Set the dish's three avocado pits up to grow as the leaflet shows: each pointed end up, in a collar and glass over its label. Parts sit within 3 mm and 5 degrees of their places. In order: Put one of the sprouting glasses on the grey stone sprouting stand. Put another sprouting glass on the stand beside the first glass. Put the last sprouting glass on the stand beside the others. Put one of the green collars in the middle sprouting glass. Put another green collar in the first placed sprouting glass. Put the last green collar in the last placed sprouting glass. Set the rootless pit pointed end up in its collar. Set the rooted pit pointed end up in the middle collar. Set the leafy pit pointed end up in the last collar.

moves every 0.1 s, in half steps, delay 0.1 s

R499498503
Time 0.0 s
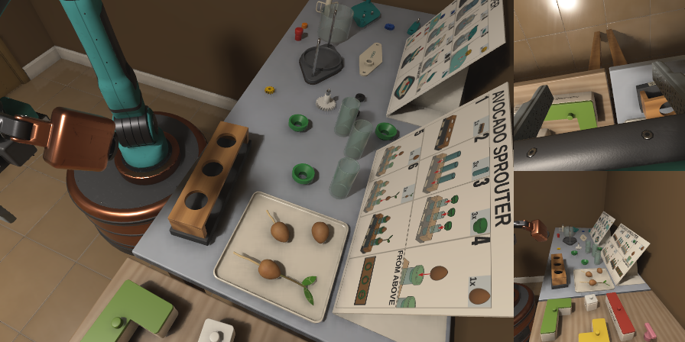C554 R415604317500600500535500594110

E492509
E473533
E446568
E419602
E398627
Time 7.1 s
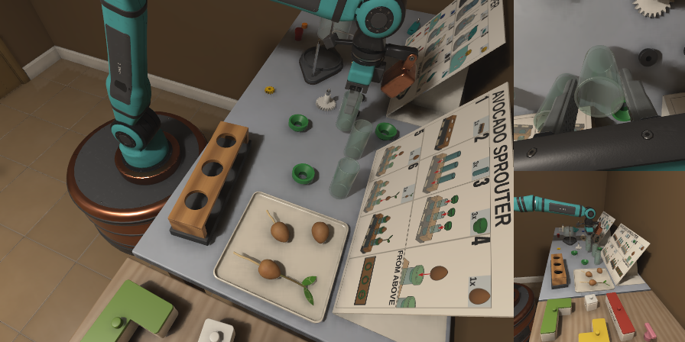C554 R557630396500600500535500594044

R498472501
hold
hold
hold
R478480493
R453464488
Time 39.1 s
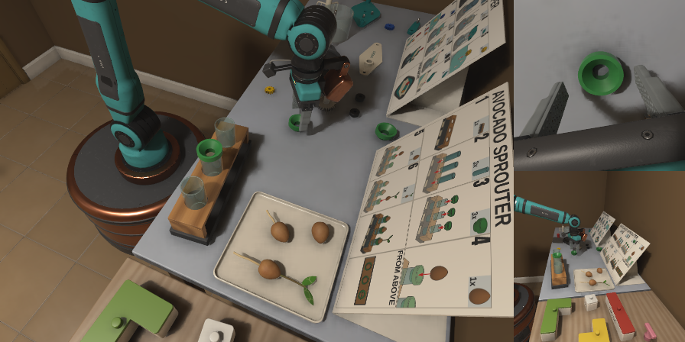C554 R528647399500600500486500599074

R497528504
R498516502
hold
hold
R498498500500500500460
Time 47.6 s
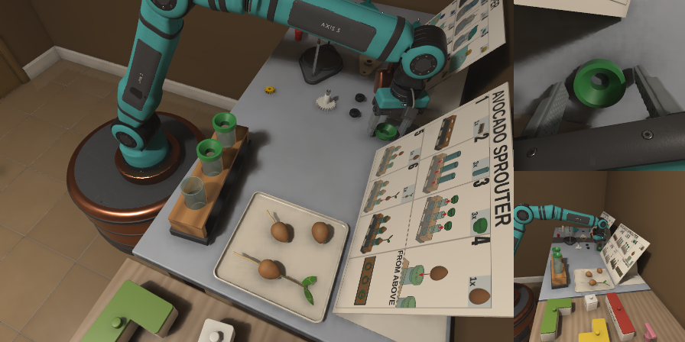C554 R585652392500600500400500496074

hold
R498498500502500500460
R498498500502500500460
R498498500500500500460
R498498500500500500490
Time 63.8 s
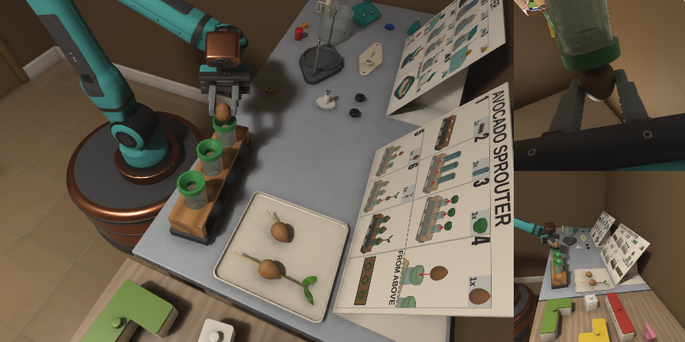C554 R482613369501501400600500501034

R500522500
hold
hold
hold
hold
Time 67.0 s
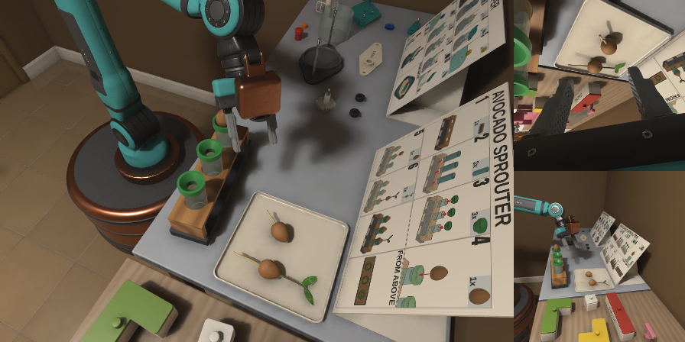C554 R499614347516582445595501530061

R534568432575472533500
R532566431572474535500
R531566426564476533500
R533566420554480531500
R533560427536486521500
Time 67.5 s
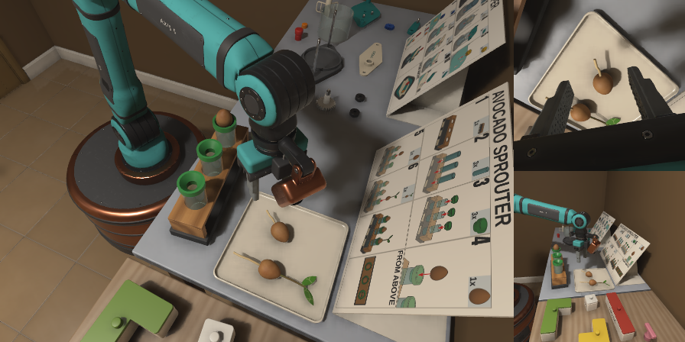C554 R507630331499600501587500549061

R527550437520494513500
R517530463508498505500
R508512481
hold
hold
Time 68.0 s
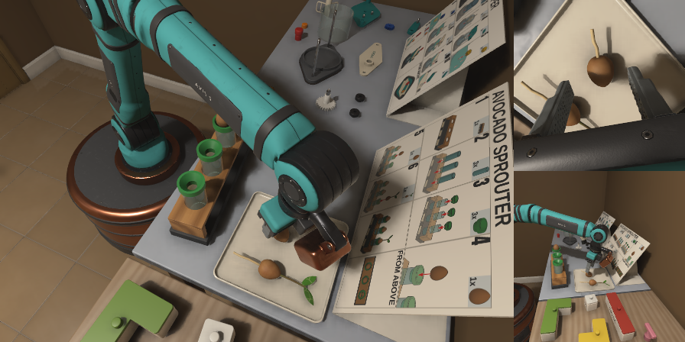C554 R512639319489598518584500555061

hold
hold
hold
R499496504
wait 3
R499518504500502500500
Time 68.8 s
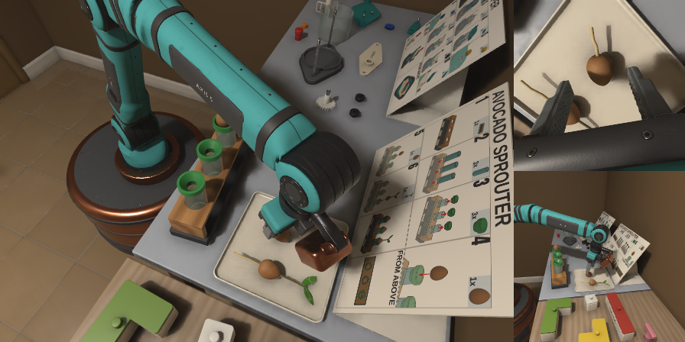C554 R513639319489598518584500554061

R499536504499504502500
R499554504
R499558502500504500500
R499550502
R499536502
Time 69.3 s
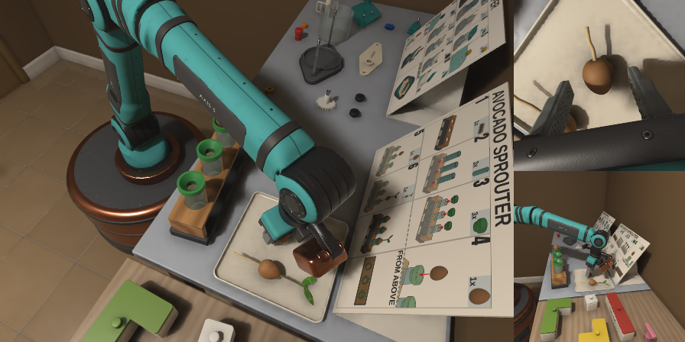C554 R513648319489598518585500553061

hold
R499506502
R499500502
R499498502497500501460
R499498502499500502460
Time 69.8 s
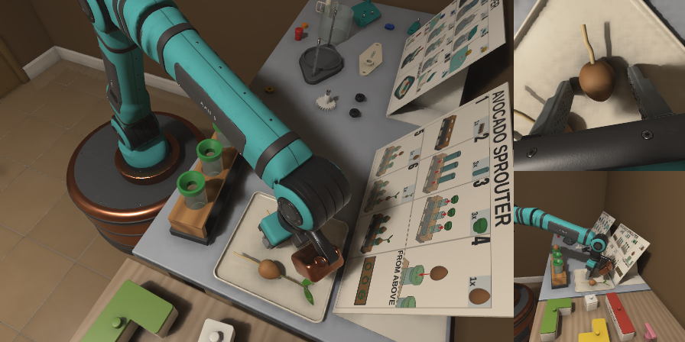C554 R513652319489598518585500552061

R498498503500500500460
R498498503500500500465
R499494502
R499476502
R501456503
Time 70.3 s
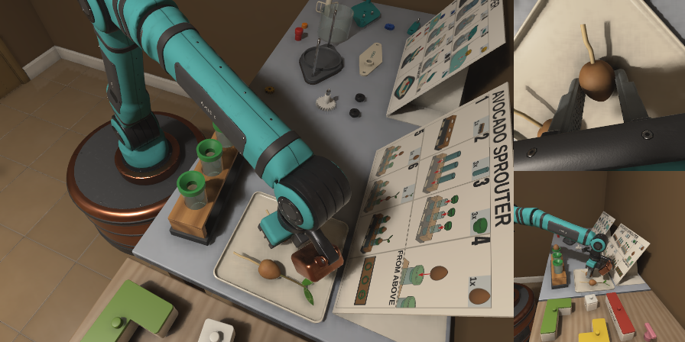C554 R513652319489598518585500552034

R501440503
R498440503
R498458503
R499476502
hold
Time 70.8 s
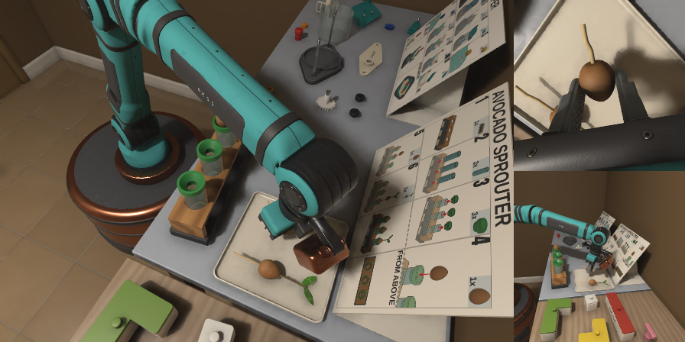C554 R513642319489598517585500552034

hold
hold
hold
R484480514495498497500
R471464524488496493500
R458444533470490479500
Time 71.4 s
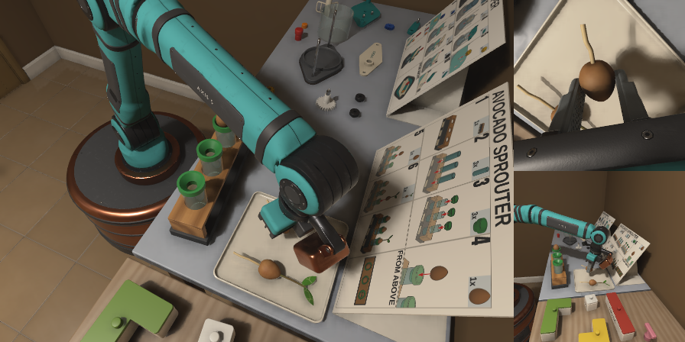C554 R512641320489598517585501553034

R453434537454484469500
R456430536442480458500
R460430534436478452500
R462430532434476448500
R464430530434476444500
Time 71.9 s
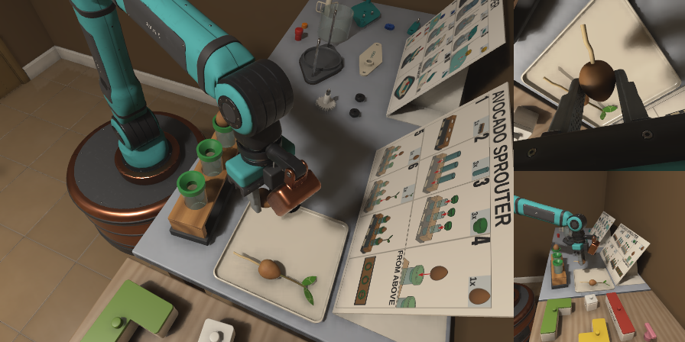C554 R504630326509599488579500561034

R465426533435476441500
R464426535437476439500
R464428538442478439500
R466434536450480443500
R467442533457482450500
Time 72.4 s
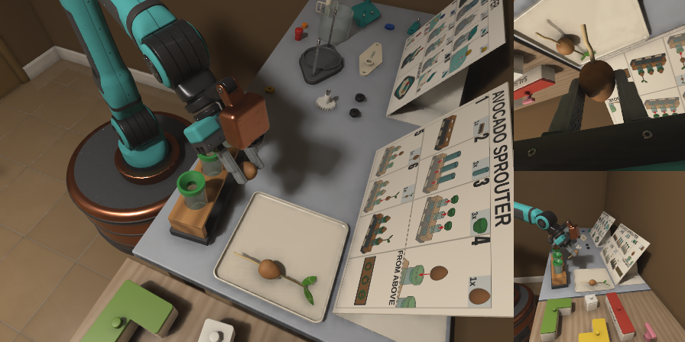C554 R497615333554570453566500575034

R471452528463486458500
R472460523471488464500
R474466522475490468500
R476470521478490471500
R477472522479490471500
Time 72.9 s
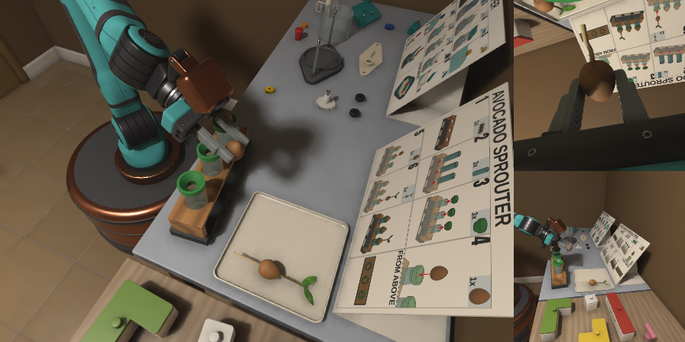C554 R492606338574540446558500581034

R474472526478490469500
R468470532478490464500
R456470542476488461500
R441472552475488461500
R442488550481492469500
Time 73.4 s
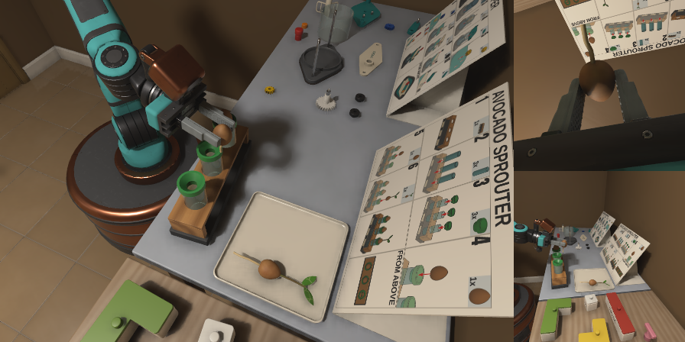C554 R486601345585514449552499585034

R451508543
R471538526
R486558512
R493566504
R498560501
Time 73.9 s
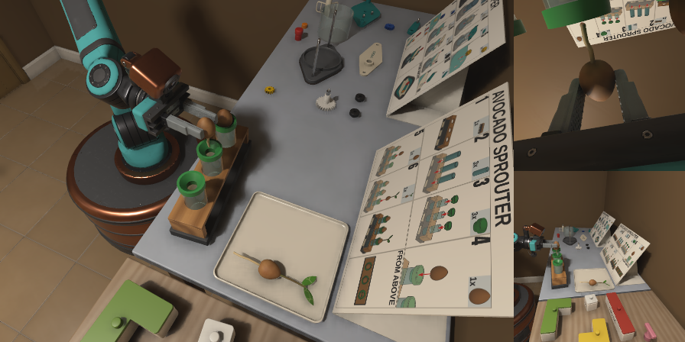C554 R478605351587501450550500587034

R498538501
R498520501
hold
hold
hold
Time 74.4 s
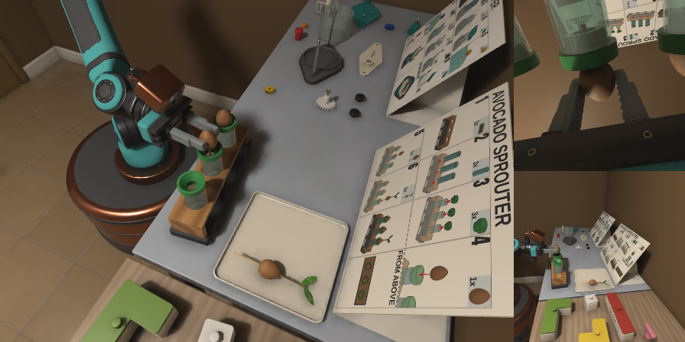C554 R478613351587502450550500587034

hold
hold
hold
R497498499
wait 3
R498510501
R498520501
R498526501
R497522499
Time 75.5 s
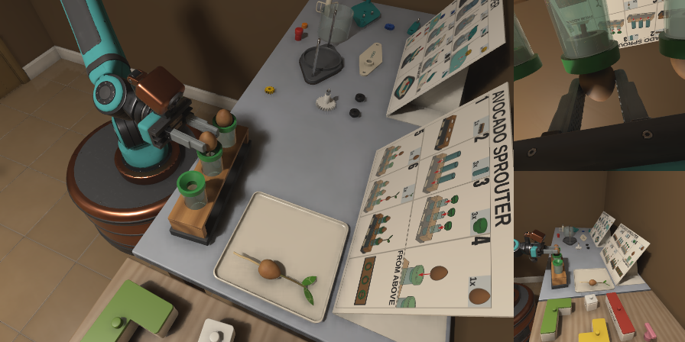C554 R478615351587502450550500587034

hold
hold
R498500501
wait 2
R498498501499500503524
hold
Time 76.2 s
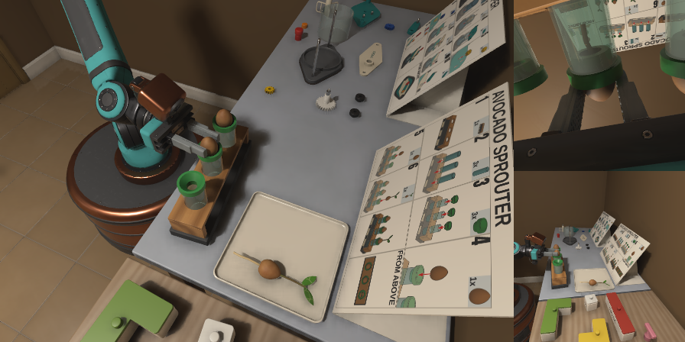C554 R478618351587501450550500587034

R498498501
R498498501500500500500
R495498503
R483496510
R467492519
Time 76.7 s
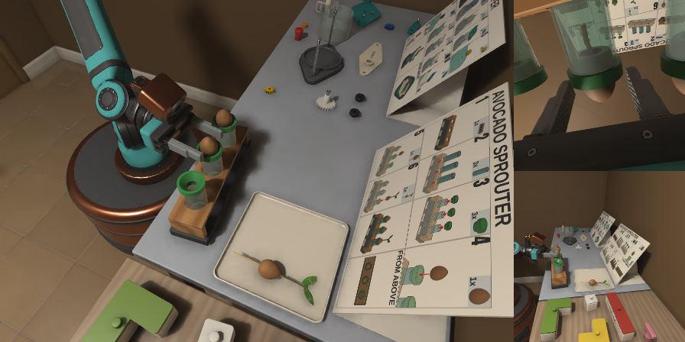C554 R478618351587502450550501587058

R455490526
R455488526
R467492519
hold
R493498504
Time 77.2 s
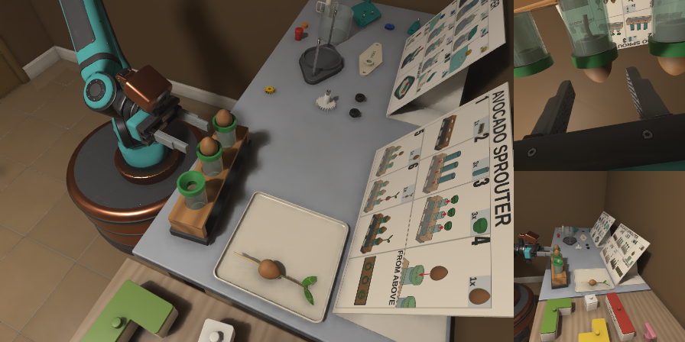C554 R471616355587502450550501587058

hold
hold
R500472496502500503503
R506448490505498509500
R521436472511498519500
R535444452518496531500
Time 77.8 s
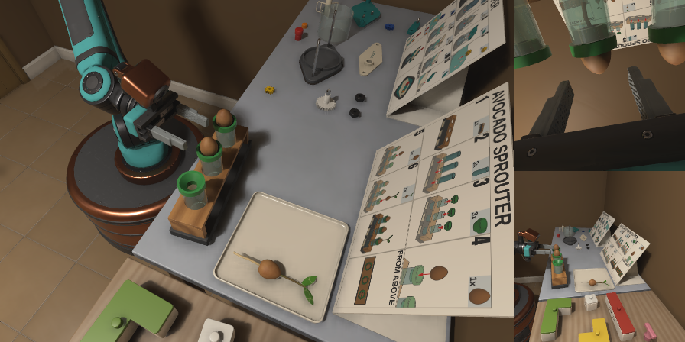C554 R471612354587505451549501587061

R544470439524496542500
R545494434527496549500
R545516432529498553500
R545530431530498556500
R546542428533496562500
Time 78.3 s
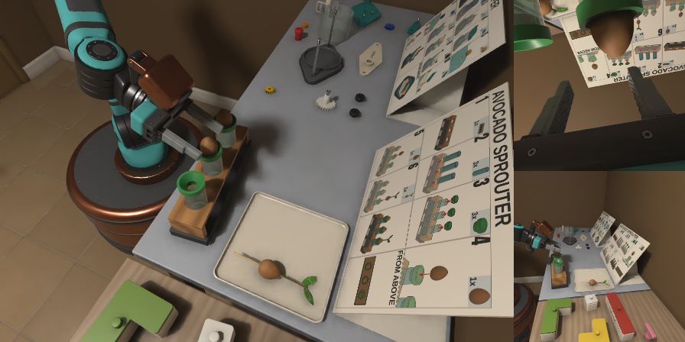C554 R480609342581539457547500588061

R547550426534496566500
R549554421536496574500
R549556415537496578500
R547556414537496580500
R546554416537496580500
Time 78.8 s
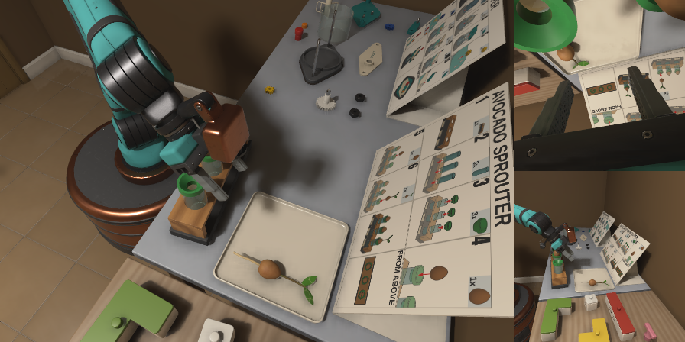C554 R491619327553581475543500590061

R544550419535496579500
R544546424534496577500
R546546424533496571500
R549552420528496562500
R550556425522496549500
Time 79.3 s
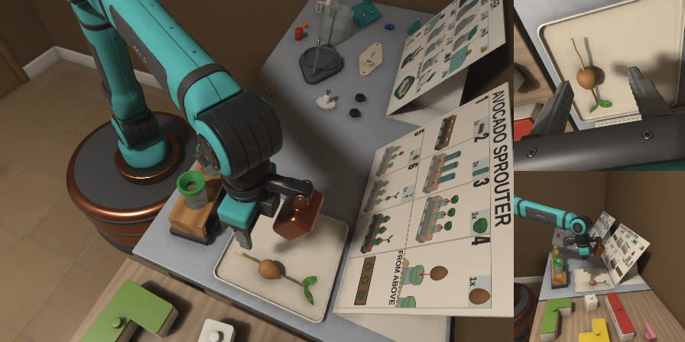C554 R500630310504600498541500591061

R541556440514496531500
R527546462
R514526483
R505510496
R502502499500500500500
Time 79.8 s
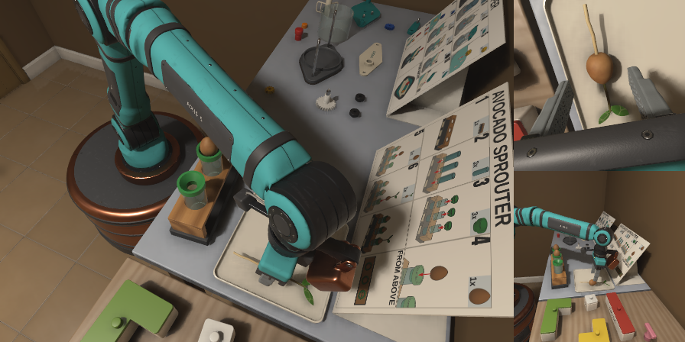C554 R507639300486599506539500592061

hold
hold
R499516503
R498536505500502500500
R498552505
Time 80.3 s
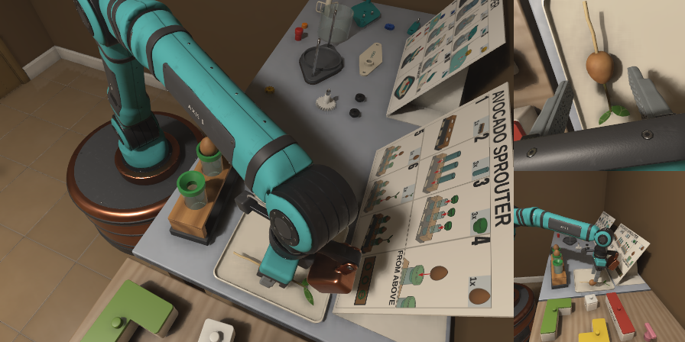C554 R507641299486599506540500592061

R498556505
R497546503498502501500
R497534503
R499518503
R499508503500500500500
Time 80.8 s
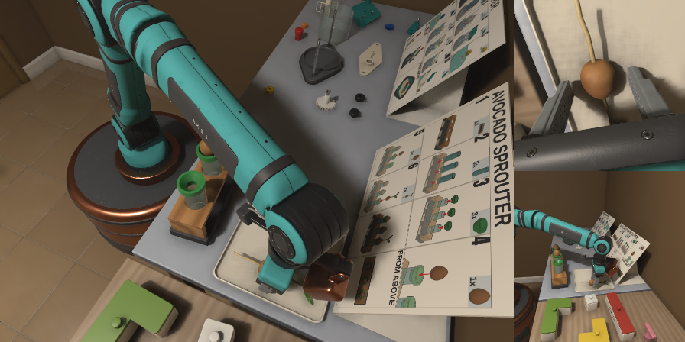C554 R507651300485599506541500591061

hold
R499498503500500500460
R499496503500500500460
R499496503500500500460
R499496503500500500465
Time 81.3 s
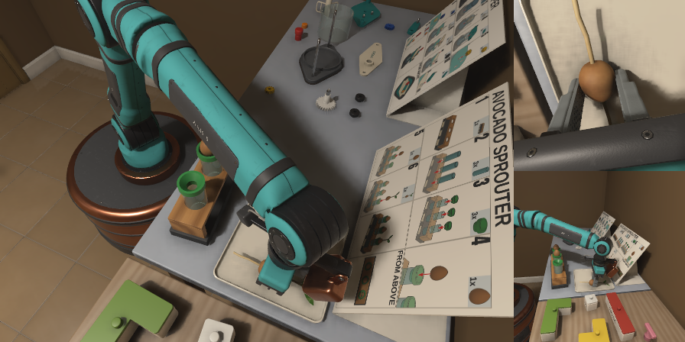C554 R507652300485599507541500591034

R499494503
R499476503
R499454503
R499440503
R499440503
R498458501
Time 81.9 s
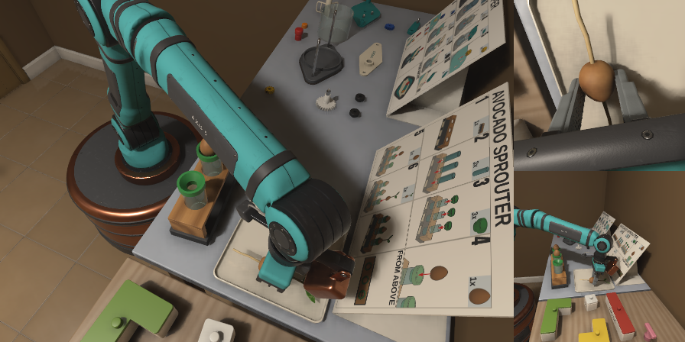C554 R507647300485599507541500591034

R498476501
hold
hold
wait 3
R500496504
hold
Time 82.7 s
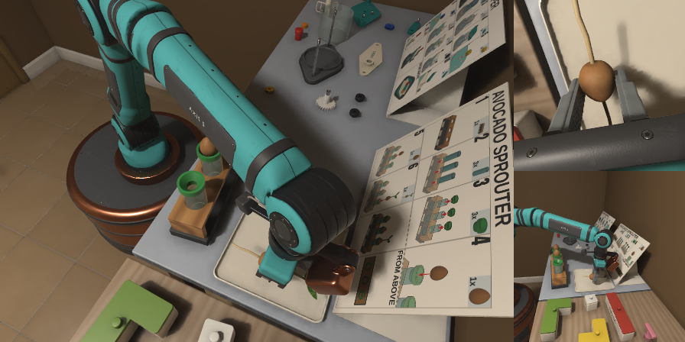C554 R507642300485599507541500591034

hold
hold
hold
R486478513498500495500
R474458525493498485500
R461434535485498465500
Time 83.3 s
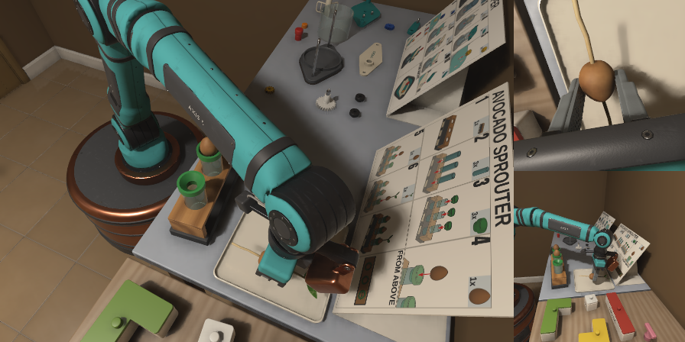C554 R506641300486599506541500591034

R457422541476496447500
R456418539470496430500
R460416539466494421500
R462416538465494417500
R464414539465494415500
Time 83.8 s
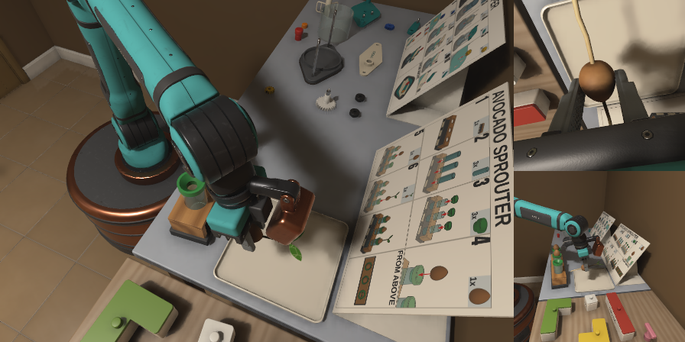C554 R498626308526596490538500593034

R462412539466494415500
R459410539467494414500
R456412538468496416500
R454416538471496419500
R451422541472496421500
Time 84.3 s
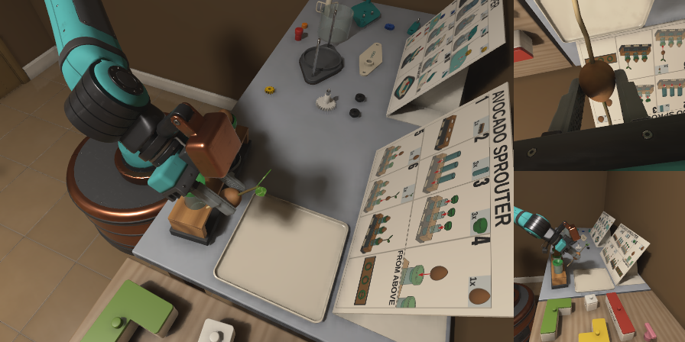C554 R491609316575561474533500594034

R446428544473496423500
R435436552475496426500
R425444559477496432500
R424464558483498449500
R434490551490498468500
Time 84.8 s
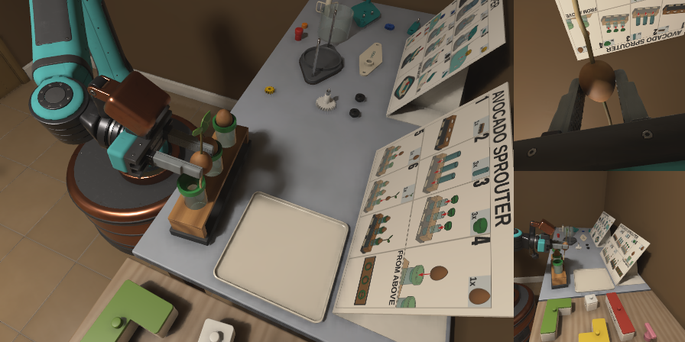C554 R479596325595512470530500595034

R457524535
R477552520
R492572507
R497580503
R498572501500500500500
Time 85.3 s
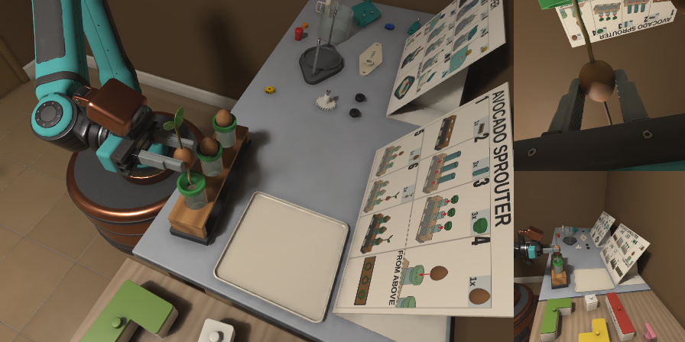C554 R472603331595501470530500595034

R499560503
R499538503
hold
hold
hold
